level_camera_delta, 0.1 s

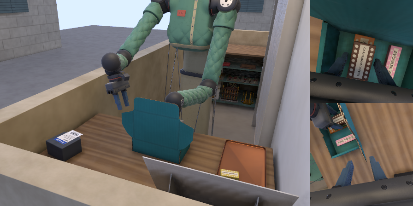R -139 474 1088, 26 95 -17, -55 0 -83, 40. L 79 653 1051, -11 97 -24, -91 0 42, 64. Base. Camera 709, 1 39 92, 100 -2 0

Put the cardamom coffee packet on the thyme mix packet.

R500500500 L500500500500500500497 B500500500
